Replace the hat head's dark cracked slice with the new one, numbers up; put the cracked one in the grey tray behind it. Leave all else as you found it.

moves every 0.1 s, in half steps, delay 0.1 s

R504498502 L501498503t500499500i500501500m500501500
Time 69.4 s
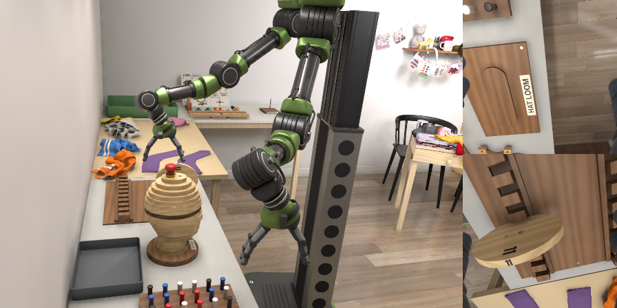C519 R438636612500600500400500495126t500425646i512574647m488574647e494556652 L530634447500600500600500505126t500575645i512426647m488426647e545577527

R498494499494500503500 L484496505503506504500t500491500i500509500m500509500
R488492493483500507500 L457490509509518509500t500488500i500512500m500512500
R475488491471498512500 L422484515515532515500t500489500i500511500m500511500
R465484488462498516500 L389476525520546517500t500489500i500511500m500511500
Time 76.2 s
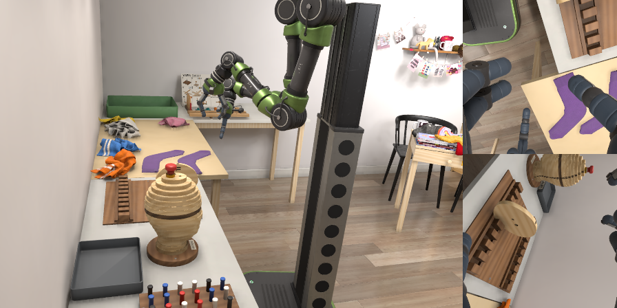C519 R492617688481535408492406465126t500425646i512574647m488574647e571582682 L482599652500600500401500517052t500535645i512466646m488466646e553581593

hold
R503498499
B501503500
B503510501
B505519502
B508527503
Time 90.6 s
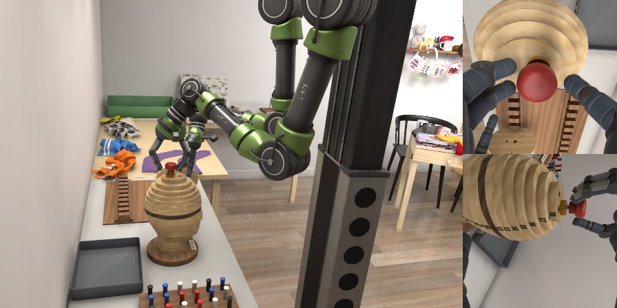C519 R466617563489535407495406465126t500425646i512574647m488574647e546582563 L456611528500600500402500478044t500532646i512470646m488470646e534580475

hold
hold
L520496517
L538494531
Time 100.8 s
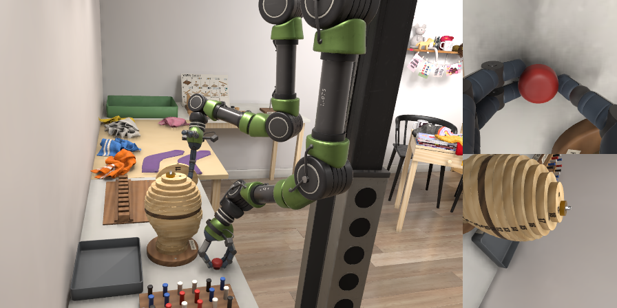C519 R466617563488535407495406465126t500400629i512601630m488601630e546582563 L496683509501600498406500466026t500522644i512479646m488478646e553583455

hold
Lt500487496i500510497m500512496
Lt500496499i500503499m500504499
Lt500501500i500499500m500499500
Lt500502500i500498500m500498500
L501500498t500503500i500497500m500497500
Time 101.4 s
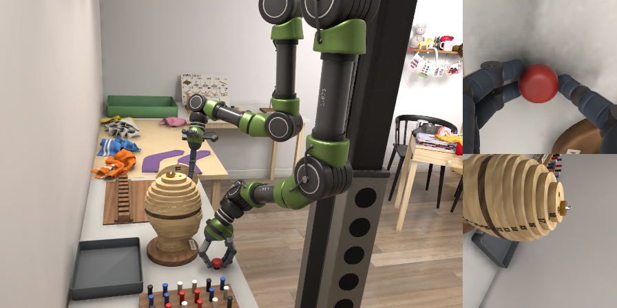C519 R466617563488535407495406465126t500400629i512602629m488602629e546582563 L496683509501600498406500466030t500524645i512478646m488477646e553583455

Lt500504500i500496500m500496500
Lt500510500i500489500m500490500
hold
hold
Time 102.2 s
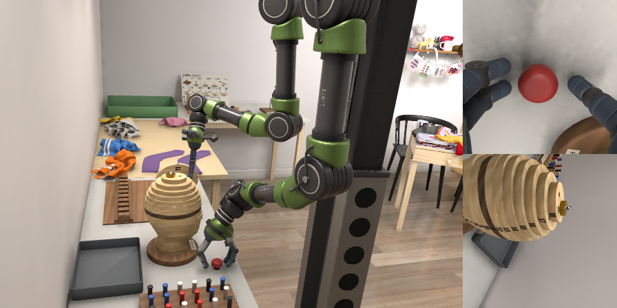C519 R466617563488535407495407465126t500400629i512602629m488602629e546582563 L496682509501600498406500466052t500535645i512466646m488466646e553583454

R479510471507514499500 L503404490
R472512463508516498500 L503388481
R469514456510518498500 L490384472502506501500
R467514455510520498500 L468388467504514502500
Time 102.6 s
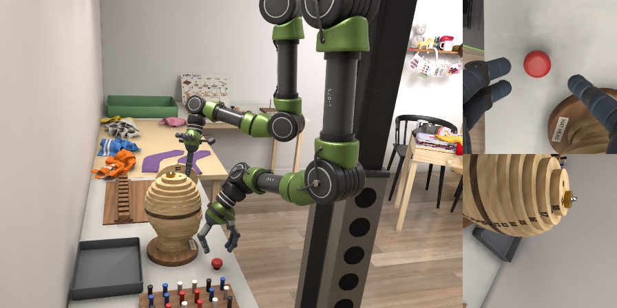C519 R462619558482540410491408461126t500400629i512602629m488602629e548582564 L496665507500600498406500467052t500535646i512466646m488466646e558582448

R467516455510520498500 L436408466506522501500
R466516457510520498500 L409430467509530500500
R469516456510518498500 L389450470511536501500
R474512455508514498500 L381462473510538503500
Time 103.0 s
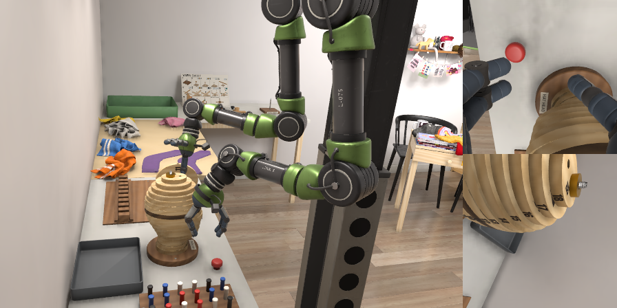C519 R455622550472546416485411457126t500400629i512602629m488602629e551581565 L485650502501600503402502481052t500535646i512466646m488466646e564580446

R483510455505510498500 L380468479512538504500
R491508457503506499500 L387472487510536503500
R498506461 L417482515507526504500
R502504462 L453492541503516504500
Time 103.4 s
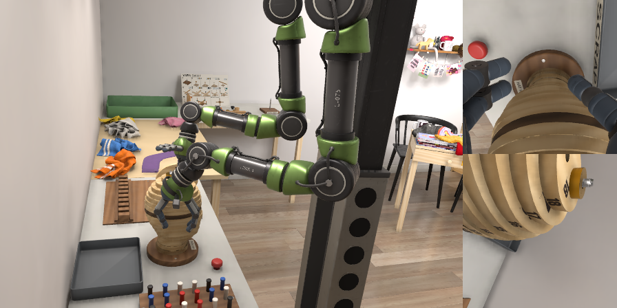C519 R452624542467549419482413455126t500400629i512602629m488602629e552581568 L464644499502600510400501503052t500535646i512466646m488466646e560582455

R504502466 L483500550
R505500469 L496500541
R506500472500502500500 L502498530502498501500
R504500471 L502496526502494501500
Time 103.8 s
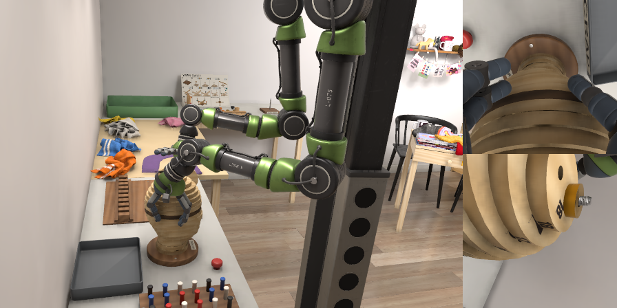C519 R452625535467549419481413455126t500399629i512602629m488602629e554581570 L459644507501599510400500508052t500535646i512466646m488466646e552583459

R503502468500502500500t500497498 L501496523500494500500
R504504466497502501500 L500496521500494500500
R506504467 L500496521502494501500
R505504473492504498500 L500494521t500501500
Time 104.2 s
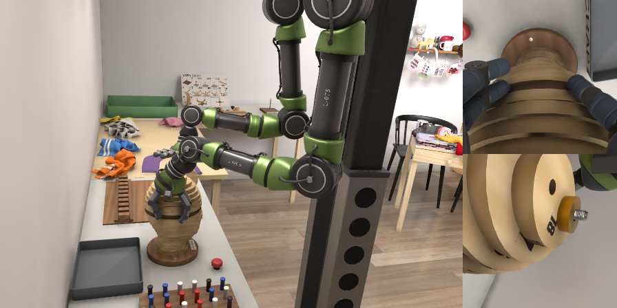C519 R452625532466551421482414452126t500391621i512602629m488602629e554581571 L459644509501600509400500505053t500535646i512466646m488464646e551583460

R507500479t500507507 L499490520
R507494483t500509509 L499482520503498499500m500504501
R506486485t500511510 L499476520
R506480485t500512511 L500470518504498500500m500506500
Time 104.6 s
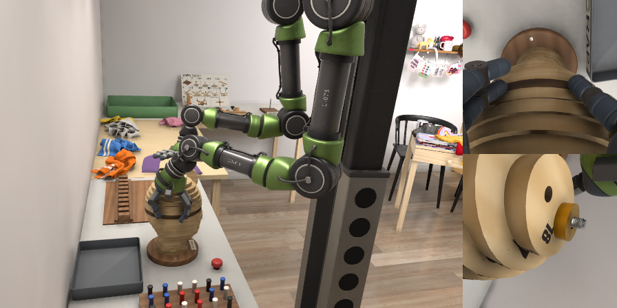C519 R452625531466553422482415450126t500389619i512602629m488602629e554581571 L459643509501600508400501504055t500536646i512466646m488462647e551583460

Rt500514512 L500472518m500507499
R505488482t500515512 Lm500508498
Rt500516512 Lm500508498
Rt500516512 Lt500497499i500502500m500504499
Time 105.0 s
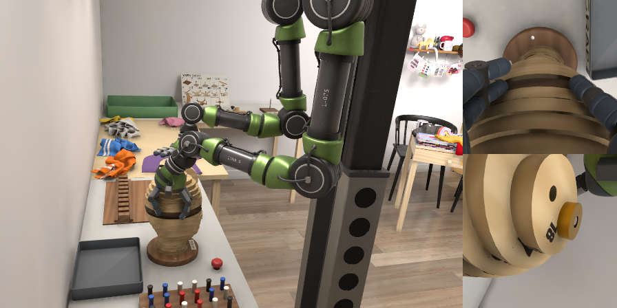C519 R452623532466554423482416449126t500393623i512602629m488602629e554581571 L460641509501600508400501504055t500537646i512466646m488462647e551583460

Lt500493499i500504500m500505499
Lt500491498i500506499m500507499
Lt500492499
R503492477t500514510 L499486520t500495499i500501500m500507499
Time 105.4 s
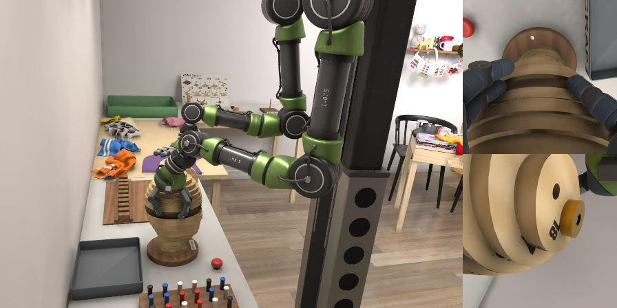C519 R452623532466554423482416449126t500394624i512602629m488602629e554581571 L459641509501600508400501503052t500534645i512470646m488461647e551583460

R503478477 L499472520t500497500i500499501
R503460477 L499454520t500498500i500497501m500506500
R502440479 L500434521t500499500
R503426477t500515510 L500420521t500499500i500498500m500505500
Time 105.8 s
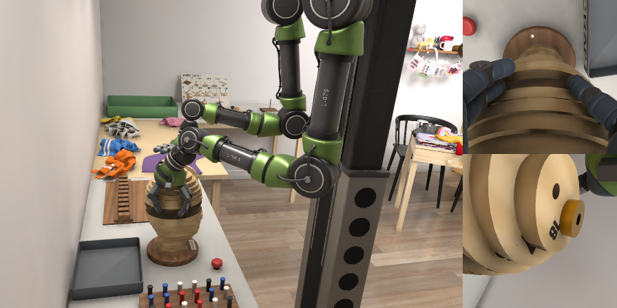C519 R452619532466554423482416449126t500394624i512602629m488602629e554581571 L459637509501600508400501503052t500534645i512469646m488460647e551583460

R503418477 L499412520i500498500
R503414477 L499408520t500499500
R501414476 L499408520
R501414476 L500408521t500498499i500501500m500506499
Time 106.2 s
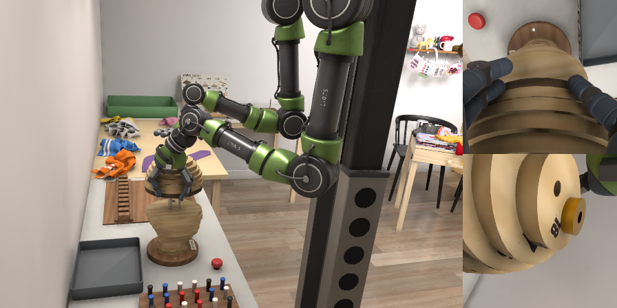C519 R452606532466555424481416448126t500396626i512602629m488602629e552581571 L459624509501600508400501503054t500535646i512467646m488460647e550583460

R502418474t500514509 L500412521t500497499m500507499
R499424472482502500500 L498420517
R486440463482498500500 L487434507506494501500i500501500
R466456448482492500500t500514510 L472450494506488501500
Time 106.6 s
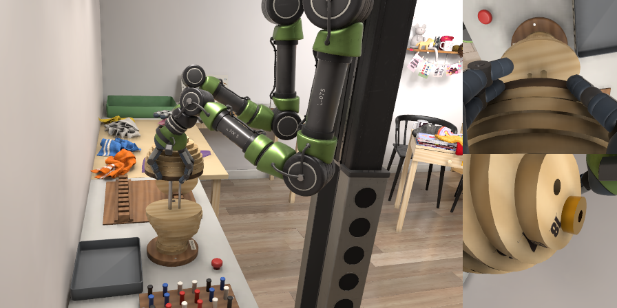C519 R452592532466555424481417448126t500396626i512602629m488602629e547582571 L459610509501600508400501503053t500534645i512468646m488459647e547583462

R445474432480484499500 L454468480506482501500
R429488420480480499500 L442484469504478500500
R420500412480478499500t500515510 L432494462504474502500
R417506409483476498500 L430500461504472502500
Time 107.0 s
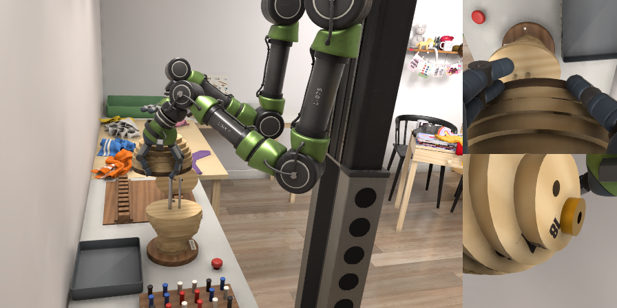C519 R442589524476555420487416447126t500395625i512602629m488602629e532583570 L451607502501600509400501492053t500534645i512468646m488459647e542583464

R421516410483476498500 L430510461505472503500
R425526411483478498500 L433520464505472503500
R432540414481480497500 L436536466504474505500t500499500
R438552420482482495500t500515510 L439546470504476505500
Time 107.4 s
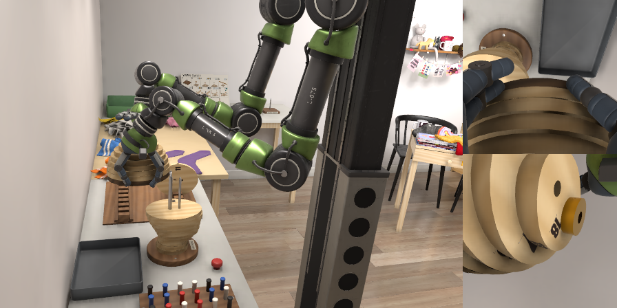C519 R426593512489555417496416445126t500396625i512602629m488602629e513580566 L439611492500600509403502475053t500534645i512468646m488459647e536582465

R445564424484484496500 L442558476504480505500
R452574429484486496500 L447566481504482505500
R461582436485488494500 L451574485504484505500
R469588443483490493500t500515511 L458580489503486504500
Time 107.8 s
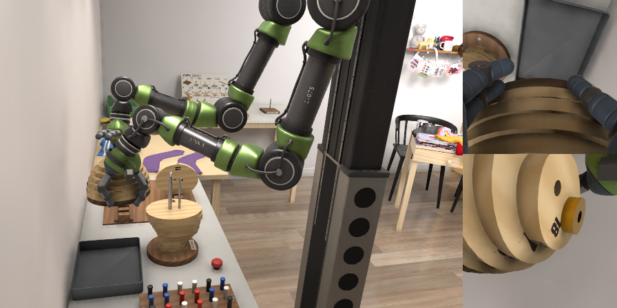C519 R415605503499555416503416445126t500396626i512602629m488602629e500576561 L430623484498600509407502463053t500534645i512468646m488460647e531581465

R481592451486492493500 L465586497503490504500
R490596459 L473588504503492506500
R502594467486500493500t500516511 L481584510
R510586473 L488576514
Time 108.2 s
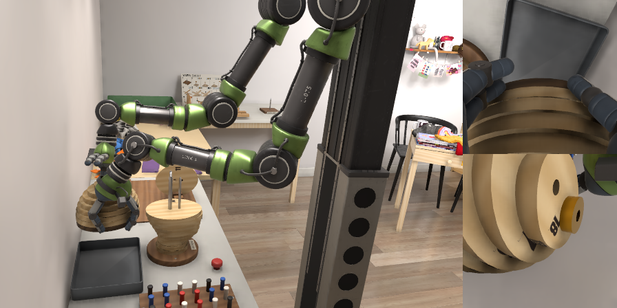C519 R409622498505554416506416446126t500395625i512602629m488602629e492572558 L426640481498600508410502457053t500535645i512468646m488460647e528580465

R514570478 L489560517504500505500
R515554481 L491544518
R515532481 L488520518
Rt500516511
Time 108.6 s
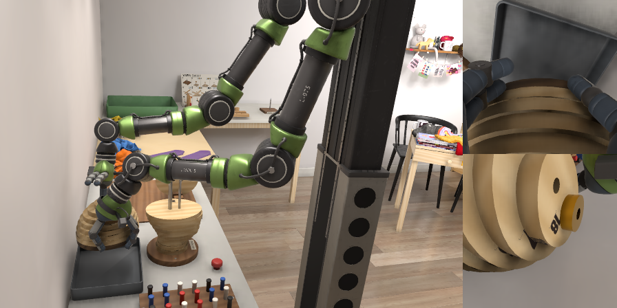C519 R409635498506554416507416447126t500396626i512602629m488602629e489570557 L426654480498600508410502456053t500535645i512468646m488460647e526580466

Rt500516511
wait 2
R516500479 L488490518
R514514478e495514497 L488504518e489514503
R514532478t500517511e495532497 L488522518e489534503
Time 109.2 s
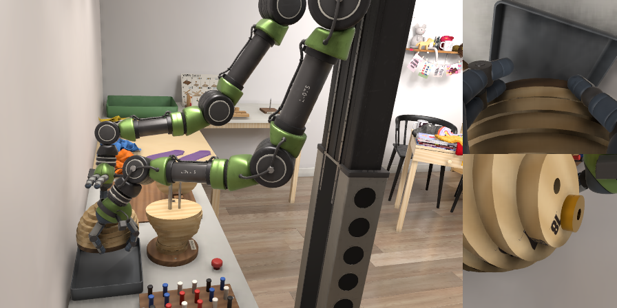C519 R409636498505554416507416446126t500396626i512602629m488602629e489570557 L426655480498600508410502457053t500535645i512468646m488460647e526580466

R514548478486504493500e494546499 L488538518e489548503
R513556480e492548498 L488546518e488548505
R514556478t500516511e492546498 L487544520e486548504
R516546479e494548499 L487534520e489548503
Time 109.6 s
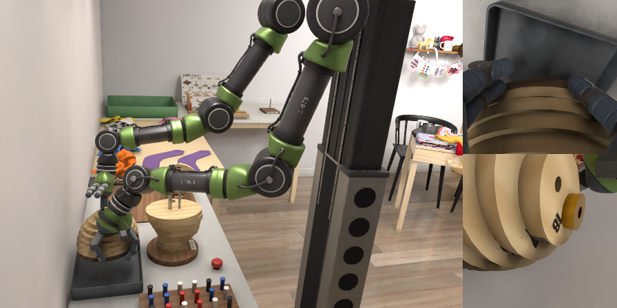C519 R409644498505554416507416446126t500397627i512602629m488602629e489577557 L426662480498600508410502456053t500535645i512468646m488460647e526587466

R516528479e496540498 L488516518e491540504
hold
hold
hold
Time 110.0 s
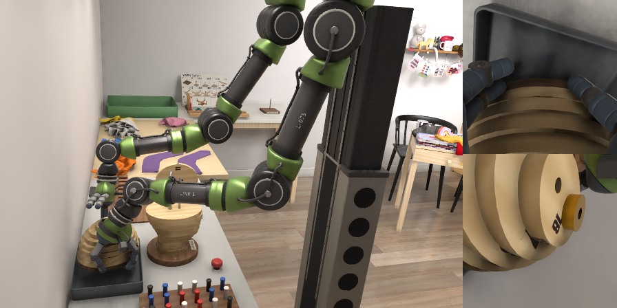C519 R409651498505554416507416446126t500397626i512602629m488602629e489585557 L426669480498600508410502456053t500535645i512468646m488461647e526595466

hold
hold
R511504483484502492500 L485494524503502504500
R509514487482502491500 L483500527501502503500
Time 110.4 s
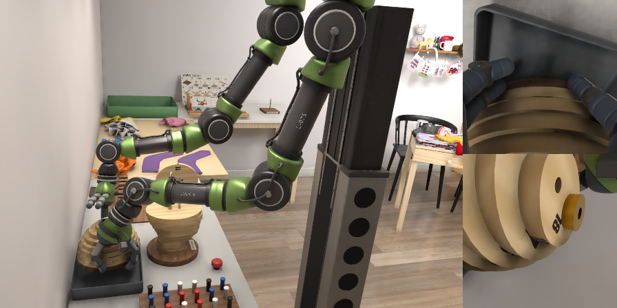C519 R409651498505554416507416446126t500397626i512602629m488602629e489585557 L426669480498600508410502456053t500535645i512468646m488461647e526595466

R509524487 L484510526
R511532483 L486518522
R513538480 L487528520
R514540478 L488532518
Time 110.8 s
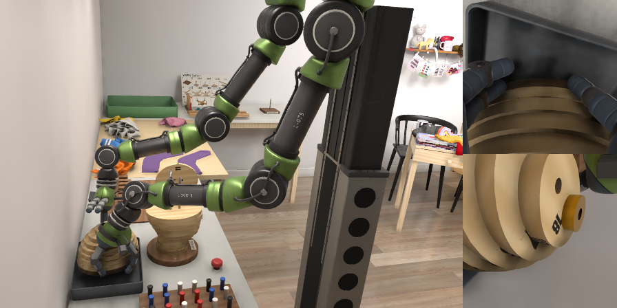C519 R408657499506553415507415448126t500397626i512602629m488602629e485583557 L425675481499600507410502456053t500535645i512468646m488461647e523594467

R516538479487504491500 L488530518
R516530479t500517511 L490522519
R516522479 L487512520
R516514479 L487504520
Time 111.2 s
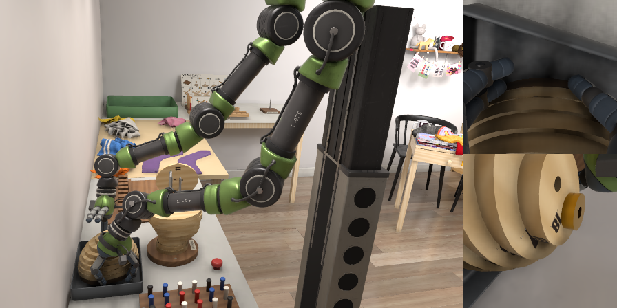C519 R408663499506553415506415448126t500397626i512602629m488602629e482581556 L426681481499600506410502456054t500535645i512468646m488461647e522594467

L485496519
Lt500496500
R518498478t500516511 L488490518
hold
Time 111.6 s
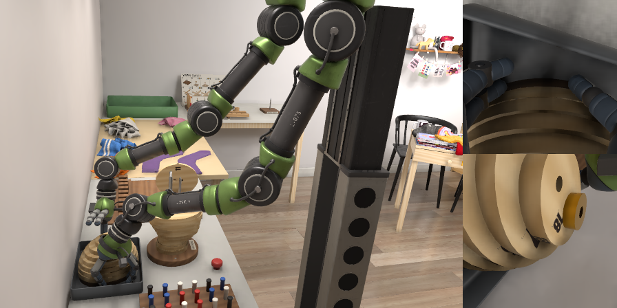C519 R408665499506553416506415447126t500397627i512602629m488602629e480579556 L425682481498600507410501456054t500536646i512468646m488461647e520593467

hold
R515496485 L491492513504504505500
R512494490486502493500 L494494508504506505500t500498499i500499500m500505499
R507494495485500494500t500515511 L497496501506508506500t500500499i500497500m500503500
R505492498487500495500 L500498496504508505500t500502500i500495500
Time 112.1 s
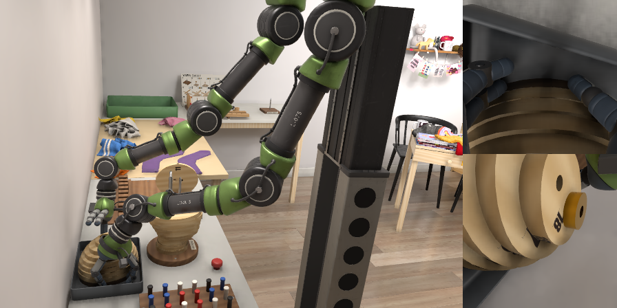C519 R407665499506553416506415447126t500398627i512602629m488602629e479579556 L425683481498600507410501457053t500535646i512468646m488461647e521593467

R502492501t500514510 L503500495504508505500
R500492504491500495500t500513509 L506500492t500502500
R498492508 L508502489t500501500
R497490510t500509506 L509500487500504500500
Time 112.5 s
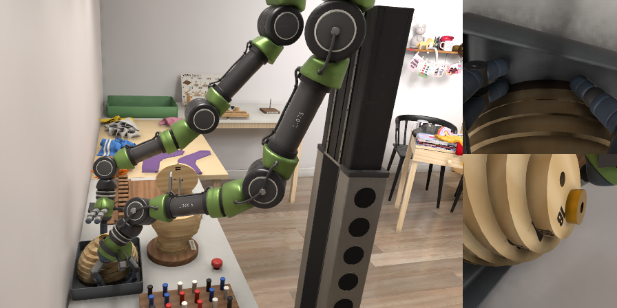C519 R407664500507551414505414450126t500402630i512602629m488602629e477577556 L426683480496599510408500460056t500538645i512465646m488463647e523594466

R497476510t500505504 L509484487i500498501
R499460506t500501501 L509468491
R502446505t500498499 L506450494
R502440508t500496497 L507444495t500499500i500501500
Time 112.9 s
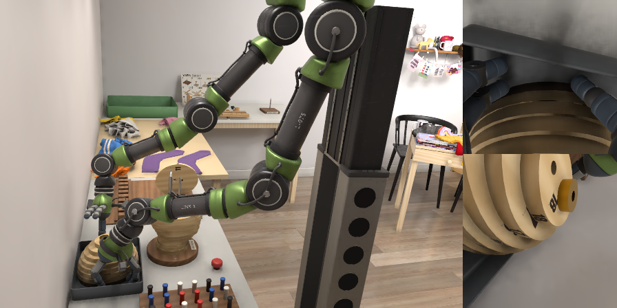C519 R406661501508549413504413451126t500408635i512602629m488602629e477577558 L427680478496599510408500461058t500538645i512463647m488464647e525595465

R499440522t500492494 L506436492
R495442536t500492494 L507434490
R491446547t500493495 L509434487
R491454547 L509440487
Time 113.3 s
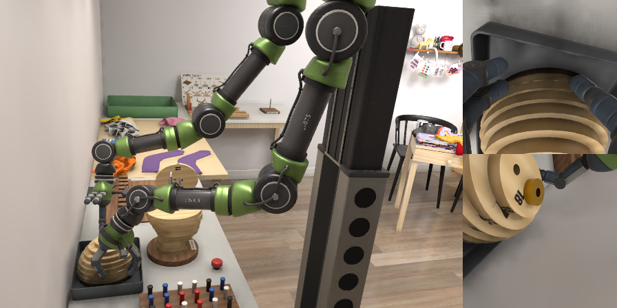C519 R405650506507549413504413451126t500400629i512602629m488602629e484582561 L428668476496599510408500462057t500537645i512463647m488464647e531596464

R494468533 L507458490
R499484515
hold
L501498498
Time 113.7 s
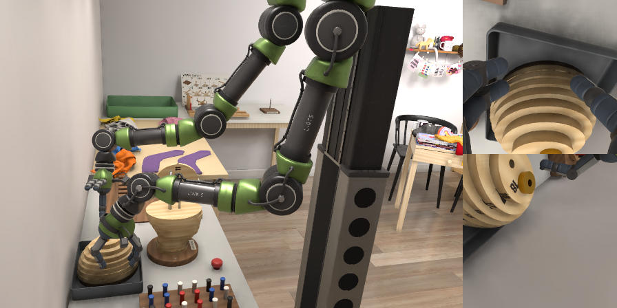C519 R404645511508548413504413452126t500397627i512602629m488602629e484583563 L429662475496599510408500462057t500537645i512463647m488464647e532596463

hold
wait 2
R502498501 L502498501
R501498503 L501498503
hold
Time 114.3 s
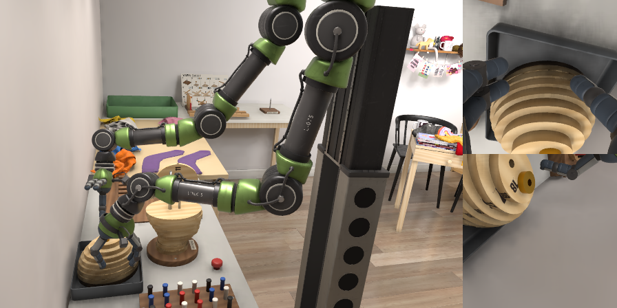C519 R404645511508548413504412452126t500397627i512602629m488602629e484583563 L429662475496599510408500462057t500537645i512463647m488464647e532596463

hold
hold
R514490525509496509500t500505503i500495503m500495503
R523482555518492517500t500513509i500487508m500487508
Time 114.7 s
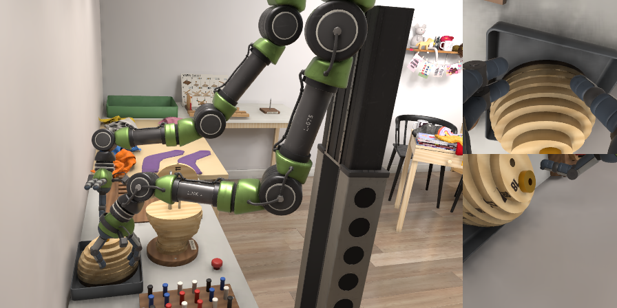C519 R403645511508548413504412452126t500397627i512602629m488602629e484583563 L428662475496599510408500462057t500537645i512463647m488464647e532596463

R537472592527490526500
R547464616530490529500t500511507i500489507m500489507
R555462631529492531500t500509506i500490506m500490506
R558462635528494533500t500513509i500487509m500487509
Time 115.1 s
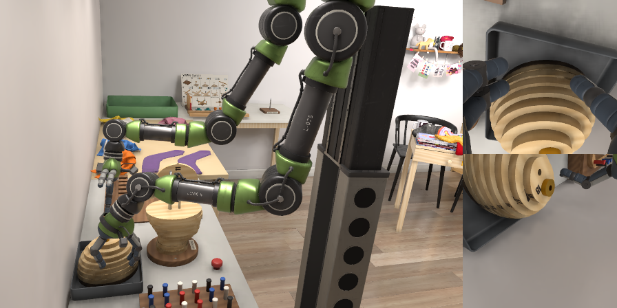C519 R408641525505561421518422441126t500409636i512590637m488590637e495589567 L428662475496599510408500462057t500537645i512463647m488464647e532596463

R560466634526496532500t500512508i500488508m500488508
R563468633525496529500t500512506i500488506m500488506
R565470634526496527500t500515503i500486503m500486503
R567474633526496527500t500513501i500486501m500486501
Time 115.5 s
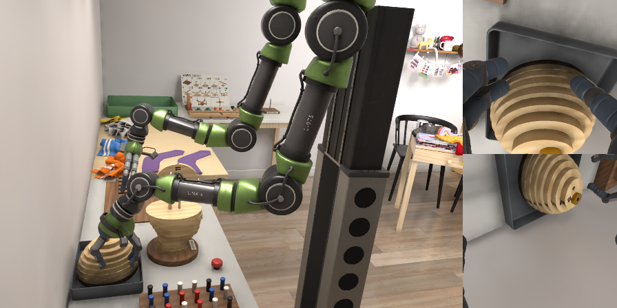C519 R420634553492574433535440429126t500425645i512575646m488575646e518596572 L428662475496599510408500462057t500537645i512463647m488464647e532596463

R567478633527498526500t500512500i500488500m500488500
R567484633528500524500t500511500i500489500m500489500
R567490633529502522500t500511500i500489500m500489500
R567496633530504520500t500511500i500488500m500488500
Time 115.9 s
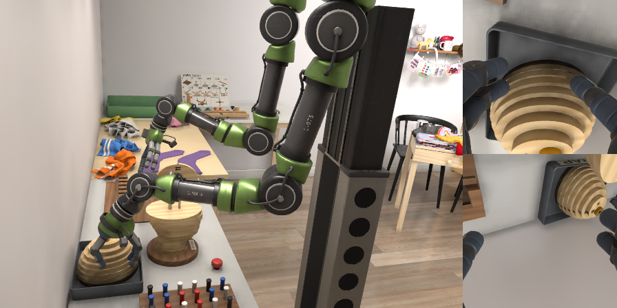C519 R430631574482581444543456421105t500439646i512560647m488560647e529598571 L428662475496599510408500462057t500537645i512463647m488464647e532596463

R567502633532508517500t500511500i500489500m500489500
R567510633534510513500t500511500i500489500m500489500
R568518631533514511500t500502500i500498500m500498500
R569524630533518506500t500512499i500490500m500490500
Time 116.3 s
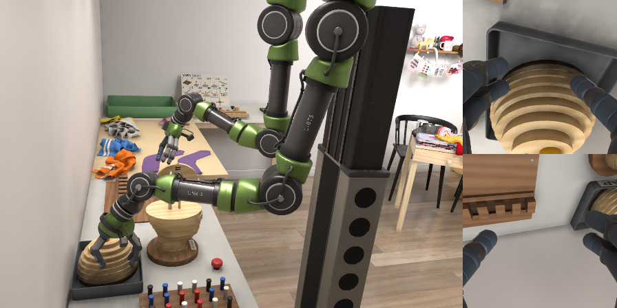C519 R441631599470587461544477413078t500452646i512547647m488547647e541598567 L428662475496599510408500462057t500537645i512463647m488464647e532596463

R573532627530522503500t500500499i500499500m500499500
R571538622528524499500t500511498i500491499m500491499
R562538601522522496500t500499500i500500499m500500499
R548532575516518495500i500501500m500501500
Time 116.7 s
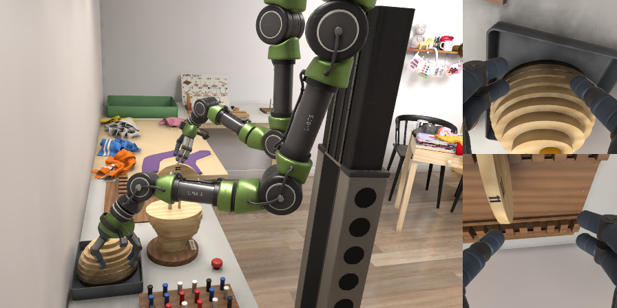C519 R453636622464592482534494406066t500458645i512541647m488541647e545597562 L428662475496599510408500462057t500537645i512463647m488464647e532596463

R529520543i500502501m500502501
R515510519
R506502506503502499500
hold
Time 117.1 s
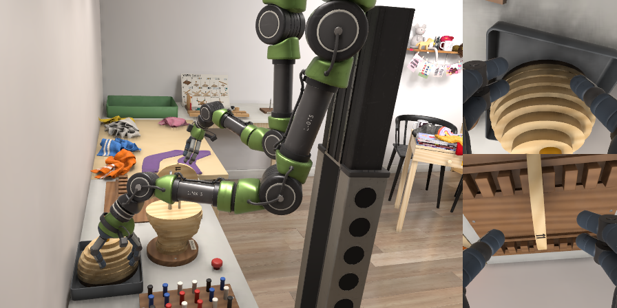C519 R459640632465593491526500403067t500458645i512542647m488542647e545597560 L428662475496599510408500462057t500537645i512463647m488464647e532596463

hold
R495518497499500502500t500504500i500496499m500496499
R488536493t500512500i500488499m500488499
R483548493497502501500t500512500
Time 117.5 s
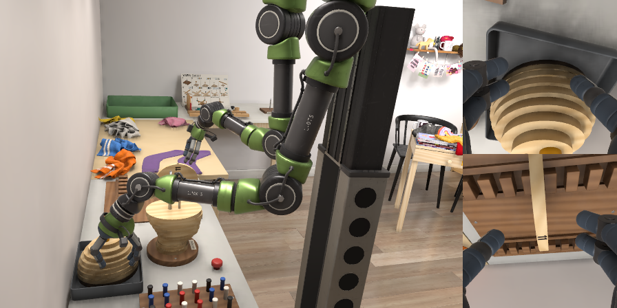C519 R459641632465593491526501403066t500458645i512541647m488541647e545597560 L428662475496599510408500462057t500537645i512463647m488464647e532596463

R483550493t500512500i500488500m500488500
R483546493t500501500i500499500m500499500
R487540495t500508498i500494499m500494499
R492524498t500503500i500497500m500497500
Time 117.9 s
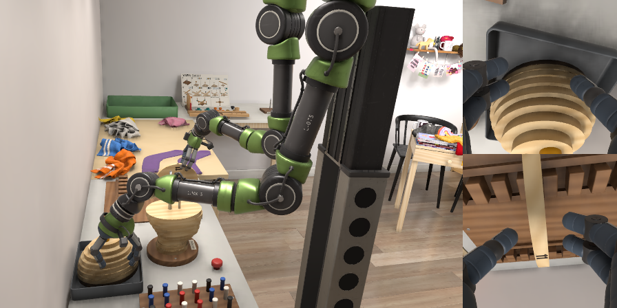C519 R456650631465593490525499403041t500471646i512528646m488528646e544597562 L428662475496599510408500462057t500537645i512463647m488464647e532596463

Rt500504500i500496500m500496500
R501502498t500502501i500496501m500496501
Rt500508498i500494499m500494499
Rt500501500i500498500m500498500
